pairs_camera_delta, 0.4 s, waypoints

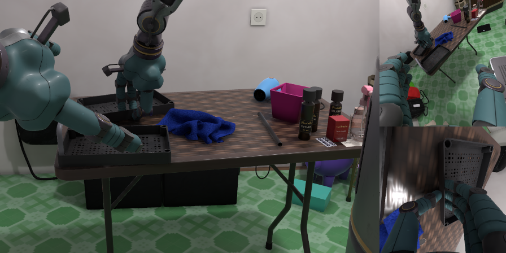R -173 -55 1414, -22 68 70, -40 -72 57, 3, tips 0 -17 231, 37 14 235, 0 14 235, -37 14 234. L -189 -44 771, 29 11 95, 75 59 -30, 202, tips 0 120 232, 37 -117 234, 0 -117 234, -37 -117 234. Camera 511, 1 -93 -37

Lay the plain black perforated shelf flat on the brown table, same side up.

R: position x=+0 y=+0 z=+0 rotation rx=+0.1 ry=+0.0 rz=+0.1 grip=+14 thumb thumb_x=+0 thumb_y=-8 thumb_z=+0 index index_x=+0 index_y=+6 index_z=+0 middle middle_x=+0 middle_y=+7 middle_z=+0 ring ring_x=+0 ring_y=+5 ring_z=+0 | L: rotation rx=+0.0 ry=+0.0 rz=+0.1
